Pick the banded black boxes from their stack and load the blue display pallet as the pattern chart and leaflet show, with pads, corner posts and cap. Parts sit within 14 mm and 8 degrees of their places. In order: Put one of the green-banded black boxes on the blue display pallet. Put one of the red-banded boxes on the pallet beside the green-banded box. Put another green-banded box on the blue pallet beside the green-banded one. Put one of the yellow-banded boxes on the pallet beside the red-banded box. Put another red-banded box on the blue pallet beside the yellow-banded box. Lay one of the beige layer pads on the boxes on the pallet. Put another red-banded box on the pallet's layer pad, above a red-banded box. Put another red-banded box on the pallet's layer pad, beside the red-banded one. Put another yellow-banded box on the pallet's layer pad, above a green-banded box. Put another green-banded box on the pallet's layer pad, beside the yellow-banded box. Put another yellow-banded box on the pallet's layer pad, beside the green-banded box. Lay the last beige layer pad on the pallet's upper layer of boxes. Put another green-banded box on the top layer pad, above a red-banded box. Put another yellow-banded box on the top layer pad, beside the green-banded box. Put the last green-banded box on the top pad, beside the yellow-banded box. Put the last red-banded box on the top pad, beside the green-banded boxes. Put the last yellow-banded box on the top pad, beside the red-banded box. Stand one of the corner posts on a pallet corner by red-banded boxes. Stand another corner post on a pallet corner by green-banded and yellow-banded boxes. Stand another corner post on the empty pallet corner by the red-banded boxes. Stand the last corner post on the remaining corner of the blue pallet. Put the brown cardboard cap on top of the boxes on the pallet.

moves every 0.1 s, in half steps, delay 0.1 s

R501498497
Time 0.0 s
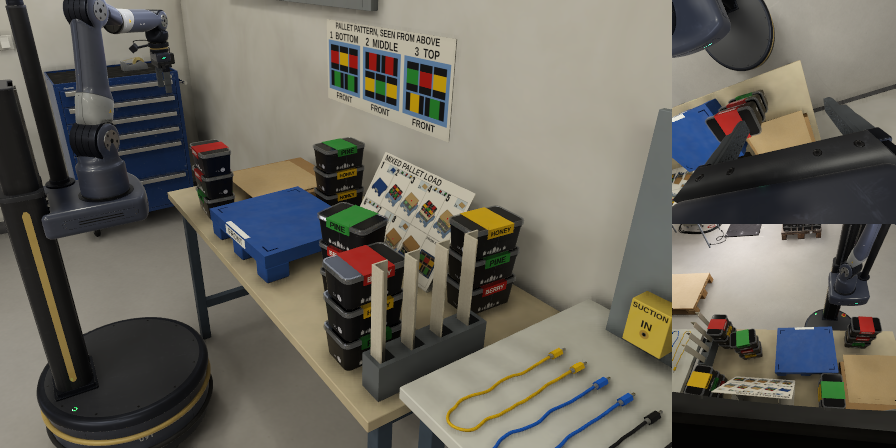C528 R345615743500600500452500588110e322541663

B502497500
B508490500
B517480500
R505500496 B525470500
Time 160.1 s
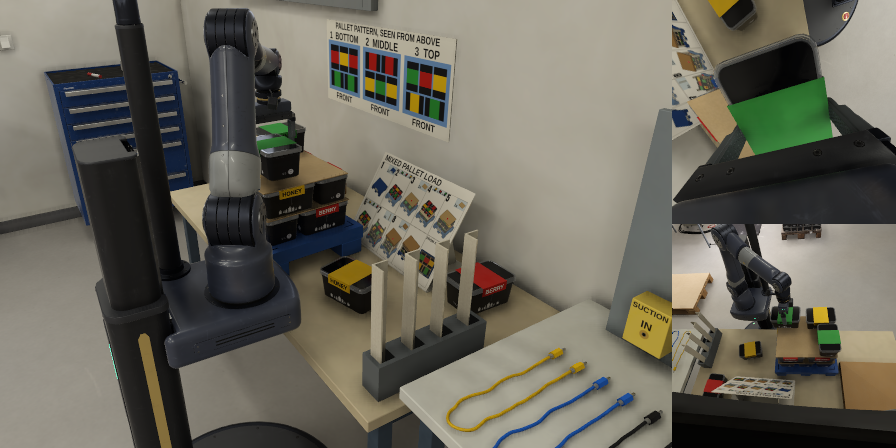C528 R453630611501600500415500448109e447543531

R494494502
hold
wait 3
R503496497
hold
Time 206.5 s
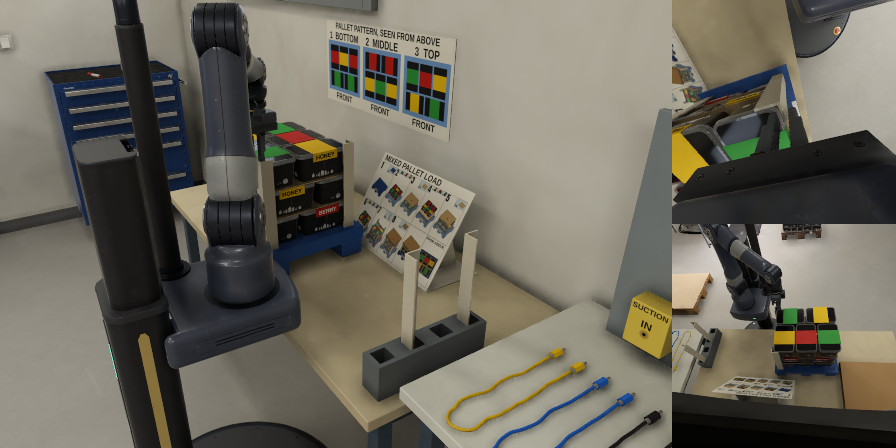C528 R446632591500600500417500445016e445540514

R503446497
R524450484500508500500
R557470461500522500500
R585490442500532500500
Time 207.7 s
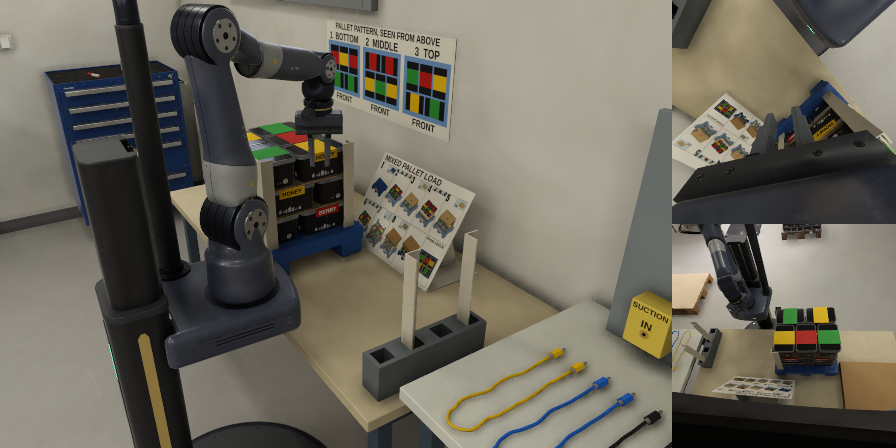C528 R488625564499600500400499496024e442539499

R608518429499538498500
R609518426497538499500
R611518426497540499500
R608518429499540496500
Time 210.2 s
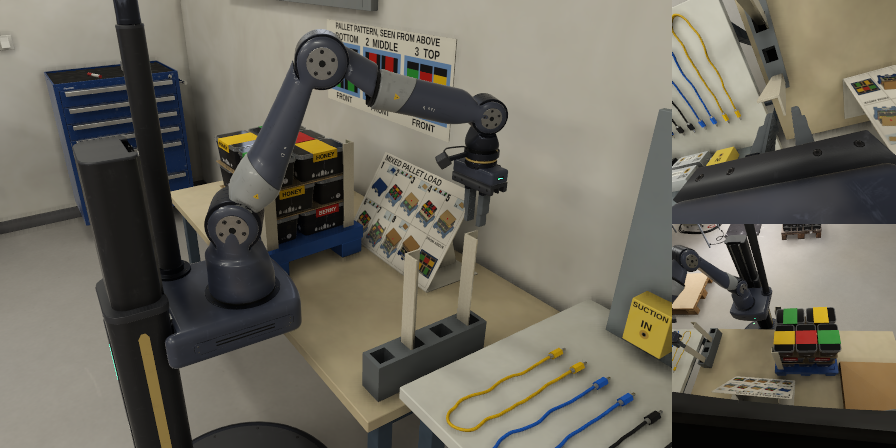C528 R571639509500600499448500585024e492552505

R497514499
R497528497502500499500
R499532496
R499528498
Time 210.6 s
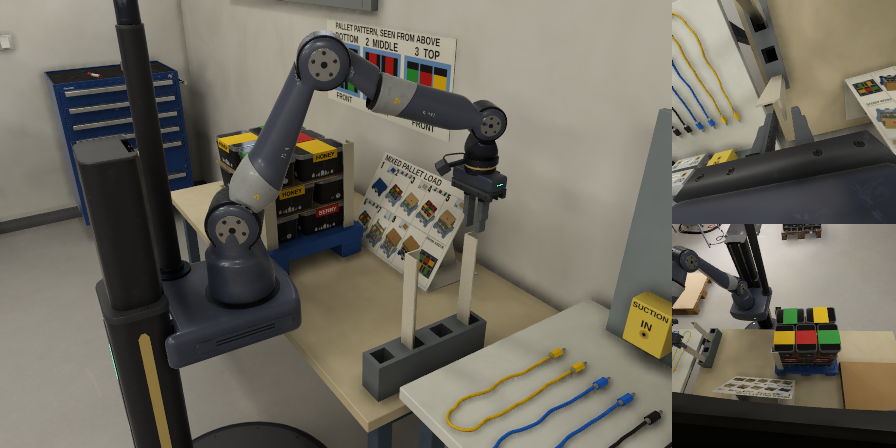C528 R571643509500600500448500586024e493552505

R500518500
R498508501500500500476
hold
hold
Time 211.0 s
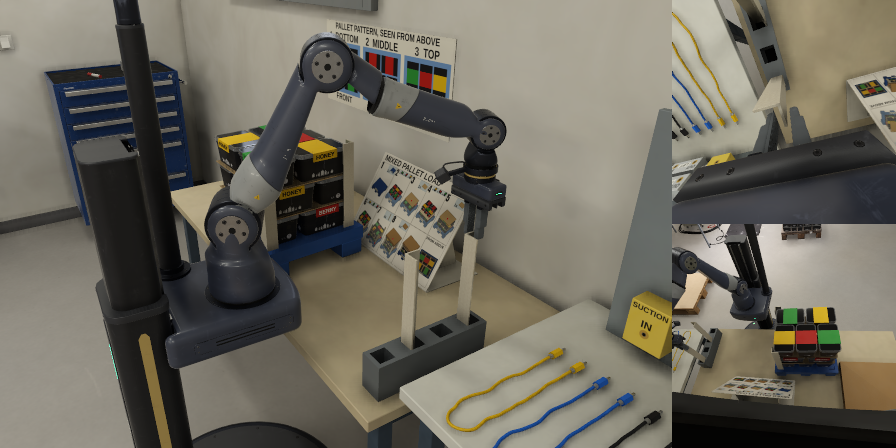C528 R571647509500600500448500586015e494553505

hold
hold
hold
R499496498
R499480498
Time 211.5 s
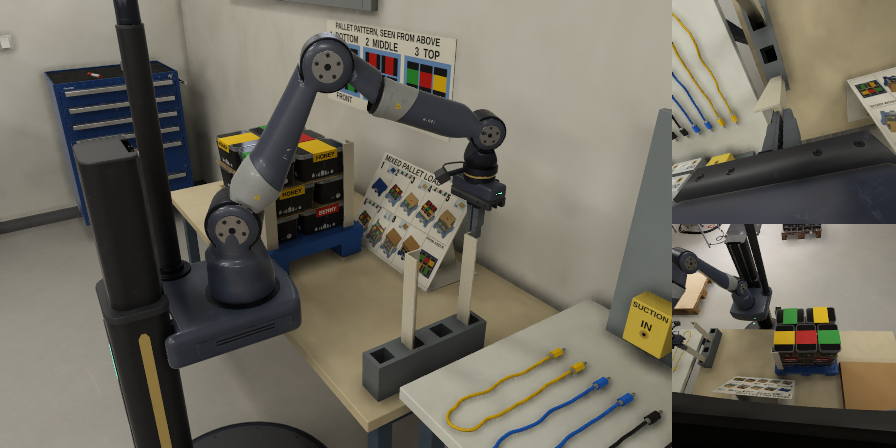C528 R571647509500600500448500585003e494553505

R498458501
R498432501
R497416499
R499408498
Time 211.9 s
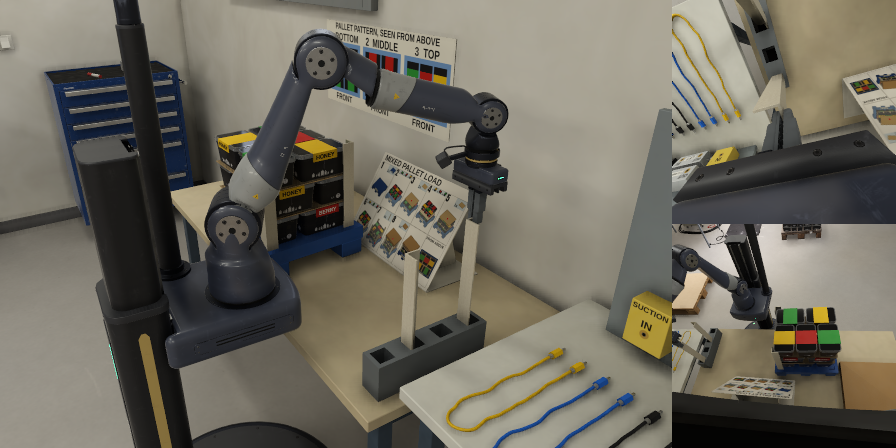C528 R571639509500600500448500586003e491551505

R494412502
R475428514
R450450528
R422472545
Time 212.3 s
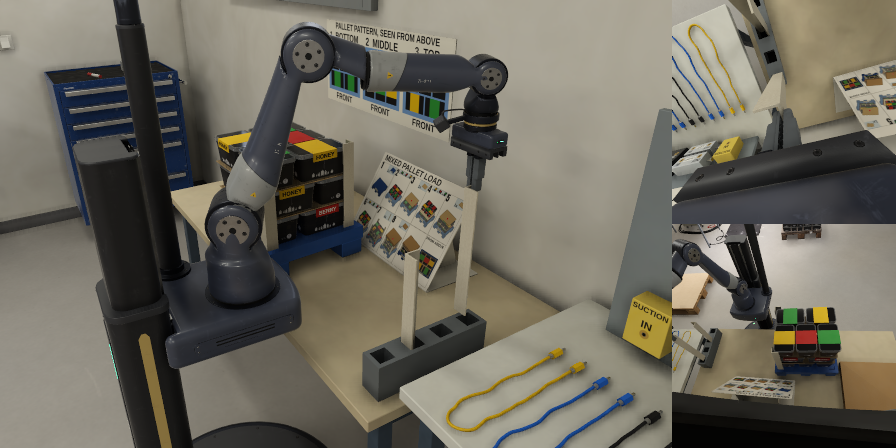C528 R569621510500600500448500585003e486548505

R401490558
R394498563
R395500560
R393500561
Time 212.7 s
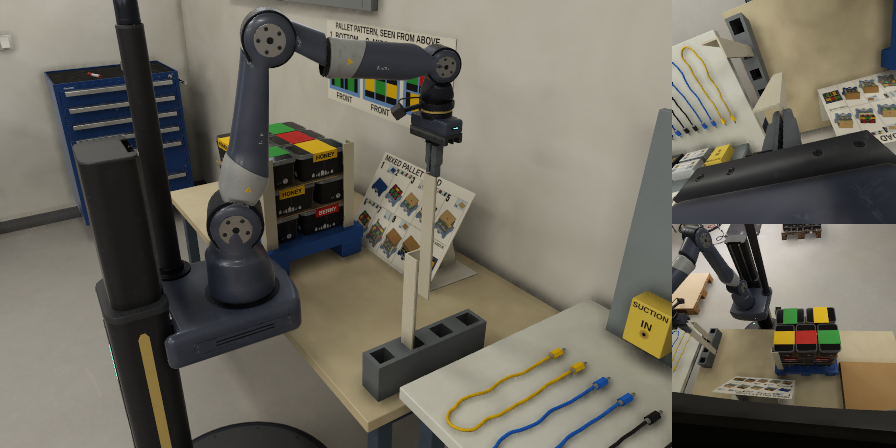C528 R550617522501600500448500586003e468542507

R396498562
R396498562
R393498565
R393498565
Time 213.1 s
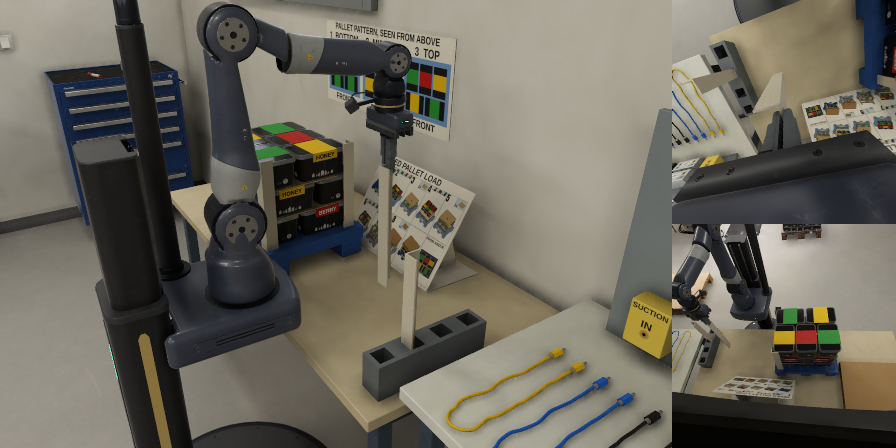C528 R524617537501600500448501586003e450539504

R396500562
R398500561
R396498562
R394498564
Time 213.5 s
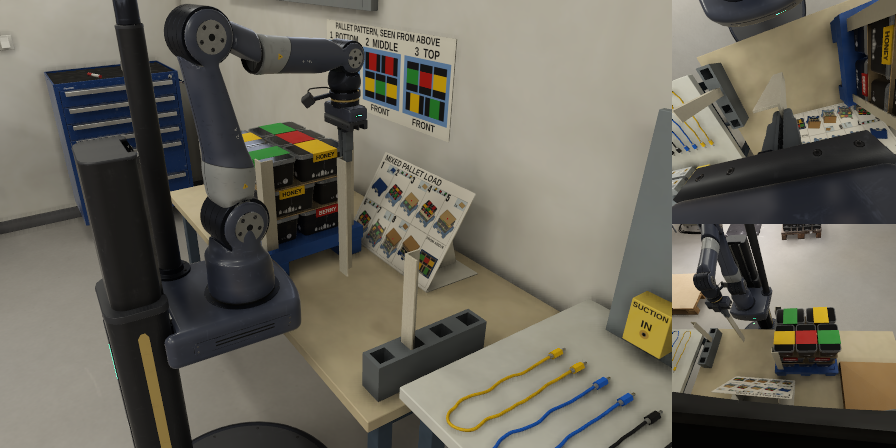C528 R504617549501600500448501586003e439539497

R396500564
R394500563
R395502560
R389510554
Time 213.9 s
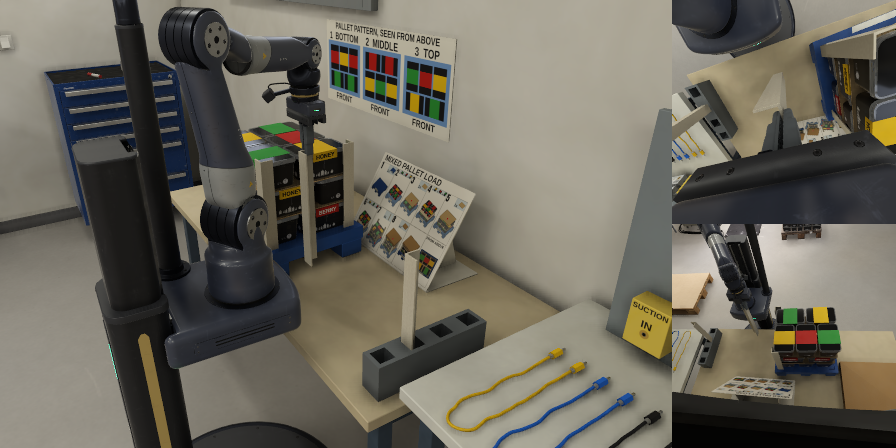C528 R478617564501600500448501585003e439540491

R387522542
R388536523
R389546507
R403548497
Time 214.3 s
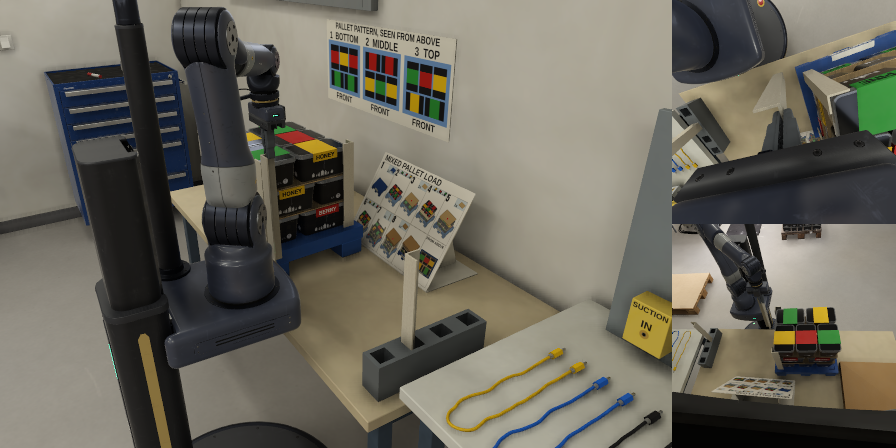C528 R457622571501600500448501585003e443540490

R419544494
R437534494
R456524495
R476512497
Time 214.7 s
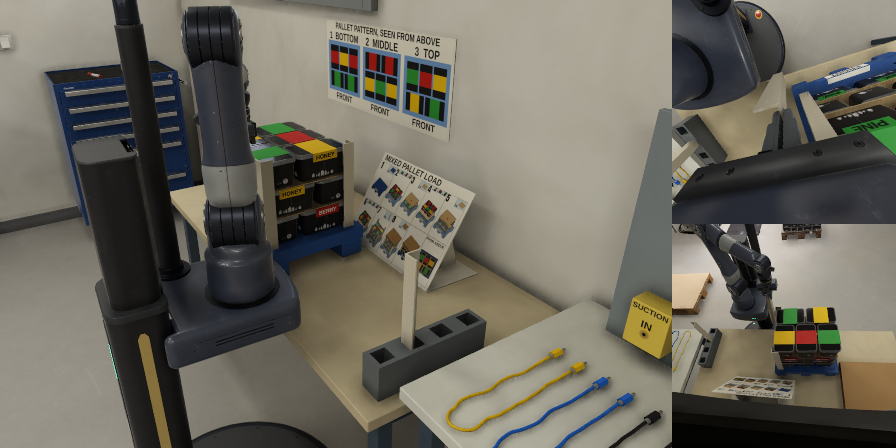C528 R437632569501600500448500585003e446539492

hold
hold
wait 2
R502500499
R504500499
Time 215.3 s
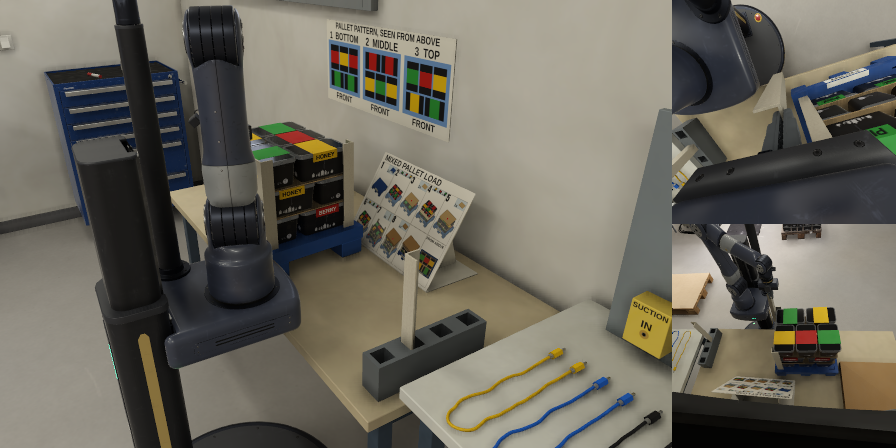C528 R435633569500600500448500586003e447539493

hold
hold
hold
R501494497
R501482497e500482500
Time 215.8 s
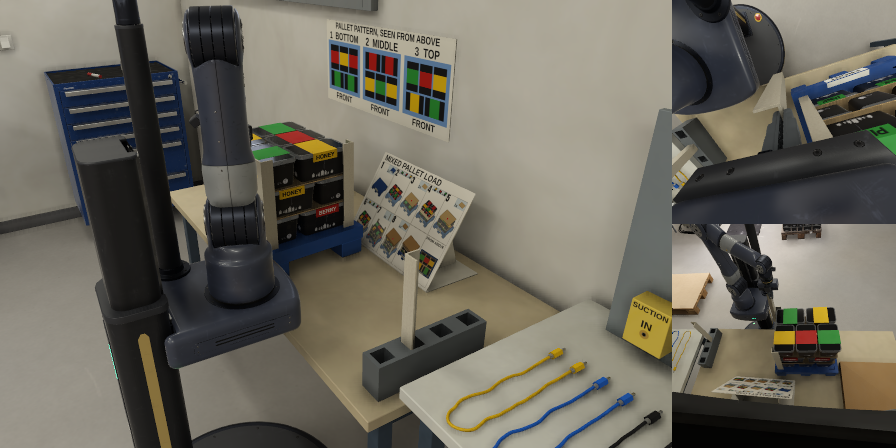C528 R436633569500600500448500586003e447539493

R502466499e500464500
R500452500e500456500
R500446500e501458496
R501452497e501460496
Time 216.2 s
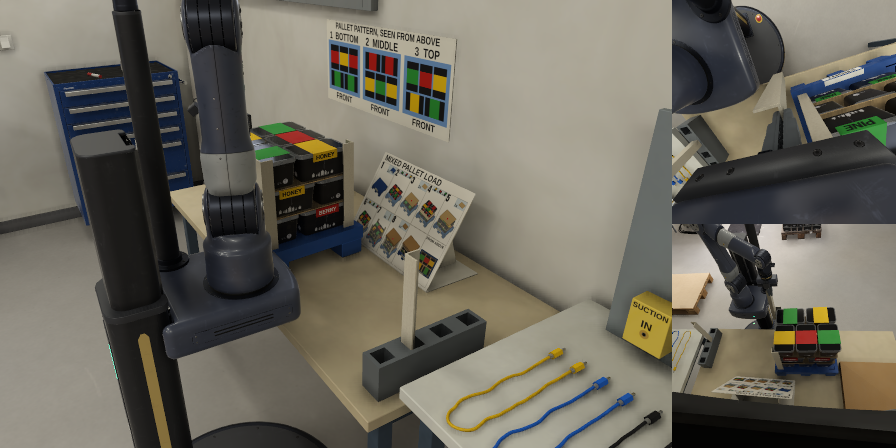C528 R436626569500600500448500586003e447533492

R502460499e500460500
R502472499e499460504
Re499472504
hold
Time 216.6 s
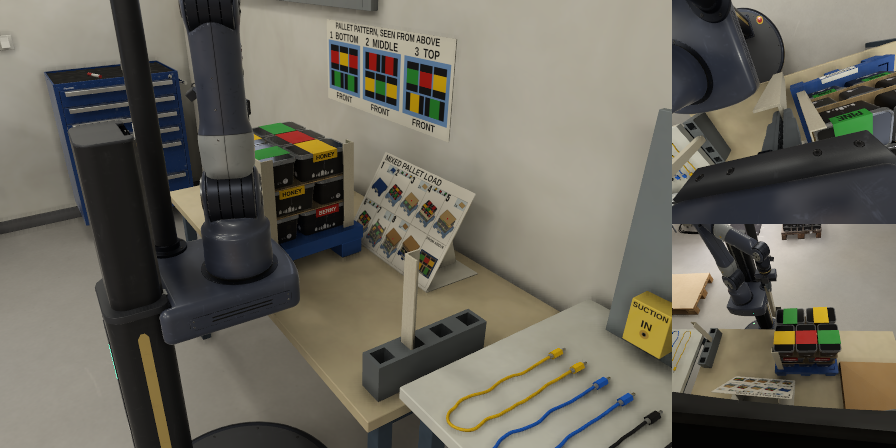C528 R436617569500600500448500585003e447525492

hold
hold
hold
hold
B500506500
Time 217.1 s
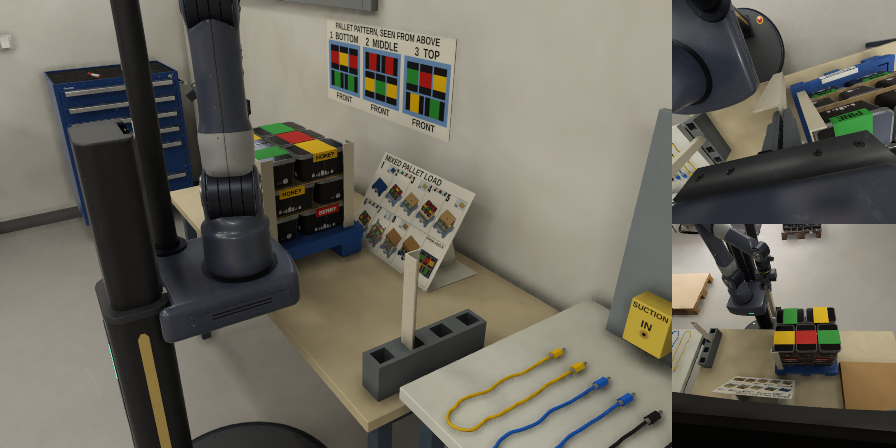C528 R436617569500600500448500585003e447523493

B499517500
B499529500
B499539500
B498547500
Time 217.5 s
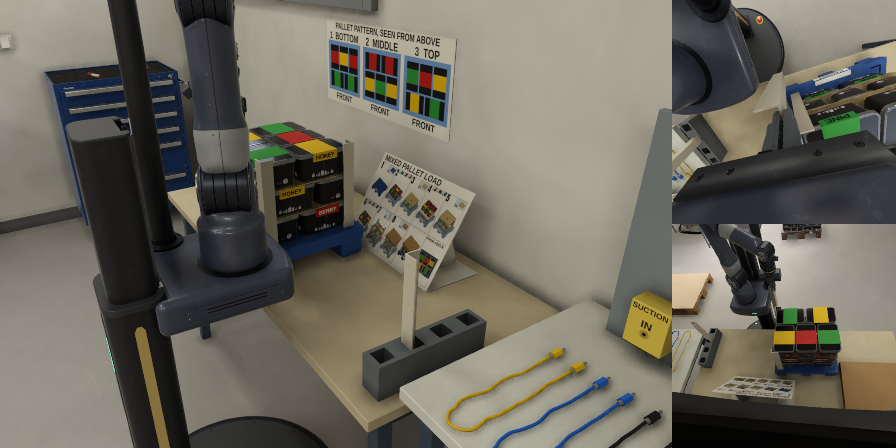C528 R432617577500600500448500586003e443523498

R500498500 B497556500
B497562500
B498566500
B498565500
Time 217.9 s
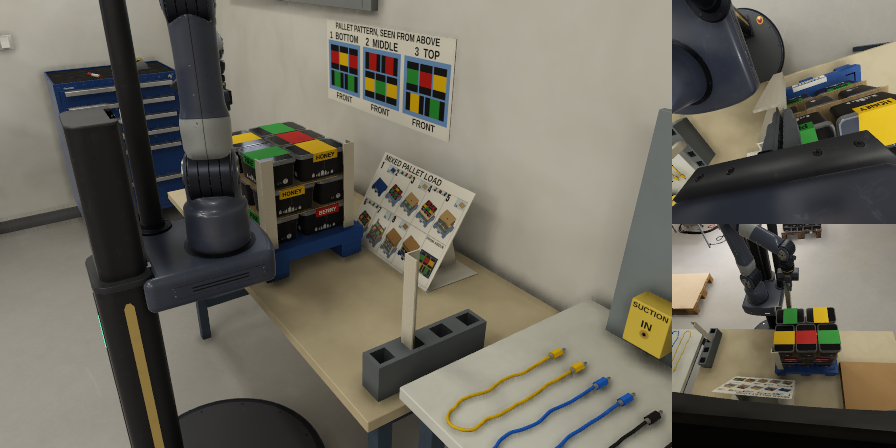C528 R421617595500600500448500586003e431523518

B498563500
B497562500
B498555500
B498548500
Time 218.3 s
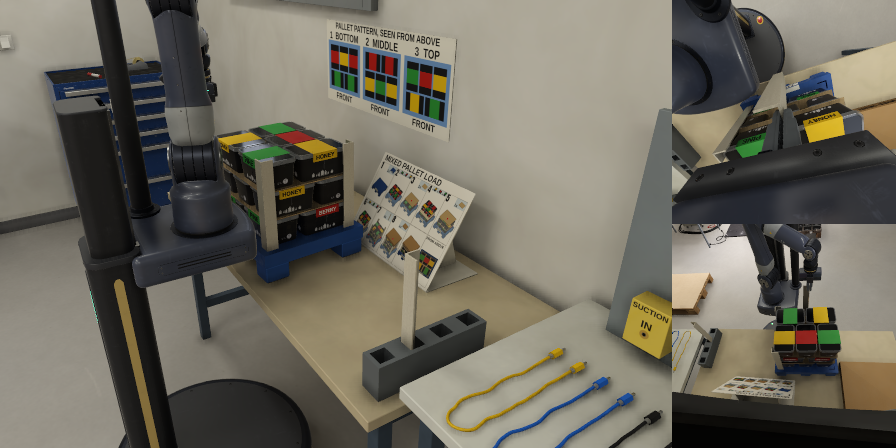C528 R405617622500600500448500585003e417523542

B498538501
B499528500
B500516500
hold
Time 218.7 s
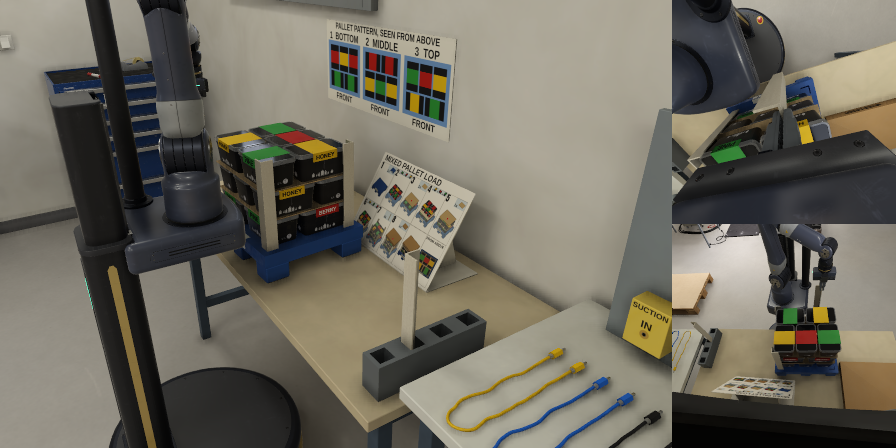C528 R397617635500600500448500585003e408523557

hold
hold
hold
hold
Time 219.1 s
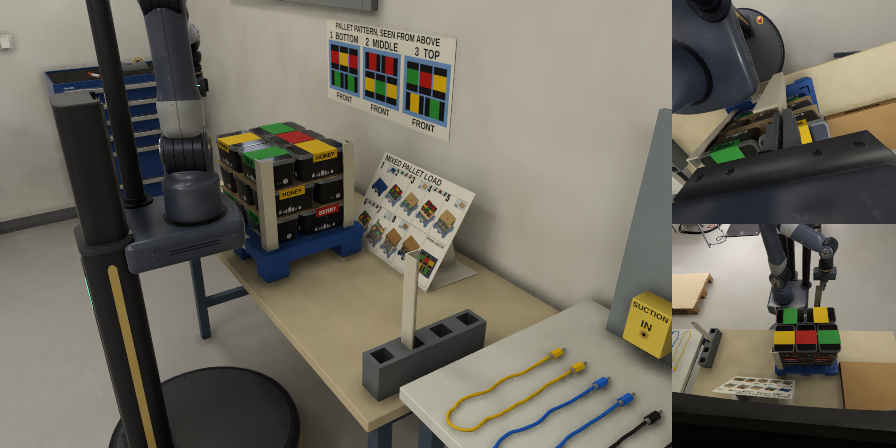C528 R397617635500600500448500585003e408523558

hold
R495500516500506500500
R487500538500514500500
R479500561500524500500
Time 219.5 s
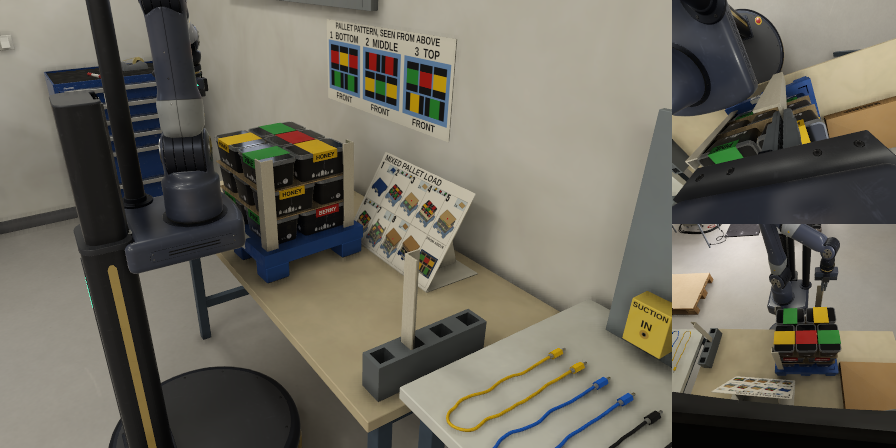C528 R396617636500600500450500586003e408523560

R473498580500532500500
R470498599500538500500
R476500610503544501500
R509500608503548501500
